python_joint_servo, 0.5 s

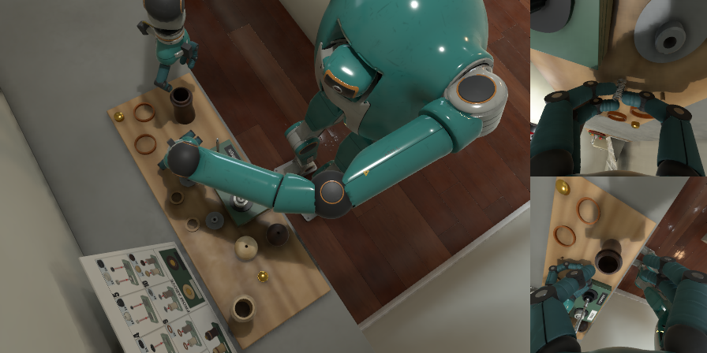R joints 118 70 -105 108 108 -71 -155, 457 -216 163, 0 0 -100, -87 -50 0, 63, tips 0 -41 140, 12 40 141, -12 39 141. L joints 86 20 -69 57 -80 64 59, 533 -106 28, -9 -50 -86, 97 17 -20, 3, tips 0 12 129, 12 -11 131, -12 -6 129. Torso joints 466. Base. Camera 647 326 1010, -25 -24 -94, -84 54 9
right.servo_j([2.063, 1.223, -1.826, 1.879, 1.891, -1.245, -2.703])
right.gripper.move(0.063)
right.move_thumb(0.000, -0.041, 0.140)
right.move_index(0.012, 0.040, 0.141)
right.move_middle(-0.012, 0.039, 0.141)
left.servo_j([1.499, 0.352, -1.205, 0.999, -1.399, 1.122, 1.034])
left.gripper.move(0.003)
left.move_thumb(0.000, 0.012, 0.129)
left.move_index(0.012, -0.011, 0.131)
left.move_middle(-0.012, -0.006, 0.129)
torso.move(0.466)
base.move(0.000, 0.000, 0.000)

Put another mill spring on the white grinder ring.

right.servo_j([2.039, 1.138, -1.833, 1.834, 1.879, -1.208, -2.508])
right.gripper.move(0.064)
right.move_middle(-0.012, 0.040, 0.141)
left.servo_j([1.524, 0.374, -1.197, 1.031, -1.390, 1.143, 1.061])
left.gripper.move(0.000)
left.move_thumb(0.000, 0.009, 0.127)
left.move_index(0.012, -0.007, 0.129)
